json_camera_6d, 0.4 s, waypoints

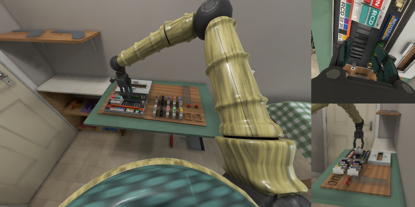R -208 -72 769, 5 69 72, 15 -72 68, 60. Base. Head -12 46. Camera 627, 0 -69 -72
{"arm": {"position": [-0.208, -0.072, 0.769], "rotation": [-0.988, -0.072, 0.136, 0.146, -0.719, 0.680], "gripper": 0.060}, "base": [0.000, 0.000, 0.000], "head": [-0.209, 0.802]}

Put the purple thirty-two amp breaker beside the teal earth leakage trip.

{"arm": {"position": [-0.041, -0.073, 0.767], "rotation": [-0.975, 0.013, 0.220, 0.145, -0.716, 0.683], "gripper": 0.060}, "base": [0.000, 0.000, 0.000], "head": [-0.209, 0.802]}
